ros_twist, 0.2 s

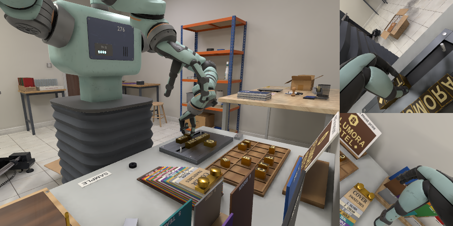R 467 -86 250, 0 0 -100, 100 0 0, 81, tips 13 -10 103, 18 89 104, 3 90 105. L 269 212 36, 10 2 -100, 100 0 10, 11, tips 13 -23 104, 12 -56 105, 6 -38 53. Base. Camera 713 -421 303, -64 74 -22, 76 65 0

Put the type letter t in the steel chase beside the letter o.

right_twist: {linear: {x: 0.000, y: 0.000, z: 0.000}, angular: {x: 0.00, y: 0.00, z: 0.00}}
right_gripper: {position: 0.081}
right_thumb: {thumb_x: 0.000, thumb_y: 0.000, thumb_z: 0.000}
right_index: {index_x: 0.000, index_y: 0.000, index_z: 0.000}
right_middle: {middle_x: 0.000, middle_y: 0.000, middle_z: 0.000}
left_twist: {linear: {x: 0.001, y: -0.002, z: -0.011}, angular: {x: -0.01, y: 0.27, z: 0.00}}
left_gripper: {position: 0.000}
left_thumb: {thumb_x: 0.000, thumb_y: 0.000, thumb_z: 0.000}
left_index: {index_x: 0.000, index_y: 0.000, index_z: 0.000}
left_middle: {middle_x: 0.000, middle_y: 0.000, middle_z: 0.000}
cmd_vel: {linear: {x: 0.000, y: 0.000}, angular: {z: 0.00}}
